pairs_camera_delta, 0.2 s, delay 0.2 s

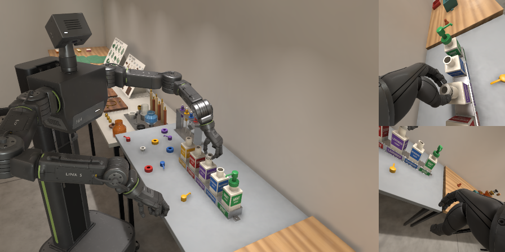R -116 278 906, -4 89 46, 99 -2 12, 44, tips 12 11 105, 20 68 105, 5 68 105, -8 33 55, -18 32 50. L 88 122 1224, -20 82 54, -83 -43 35, 25, tips 12 -20 104, 20 -57 105, 5 -58 105, -8 -35 52, -18 -33 48. Base. Camera 829, 4 -89 -45

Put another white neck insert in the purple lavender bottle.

R: grip=+1 thumb thumb_x=+0 thumb_y=+0 thumb_z=+0 index index_x=+0 index_y=+0 index_z=+0 middle middle_x=+0 middle_y=+0 middle_z=+0 ring ring_x=+0 ring_y=+0 ring_z=+0 little little_x=+0 little_y=+0 little_z=+0 | L: position x=-1 y=+1 z=+1 rotation rx=-3.0 ry=+2.2 rz=-4.5 grip=-15 thumb thumb_x=+0 thumb_y=-3 thumb_z=-1 index index_x=+0 index_y=+1 index_z=-1 middle middle_x=+0 middle_y=+1 middle_z=+0 ring ring_x=+0 ring_y=+1 ring_z=+1 little little_x=+0 little_y=+0 little_z=+0 | base forward=+0 left=+0 turn_left=+0.0
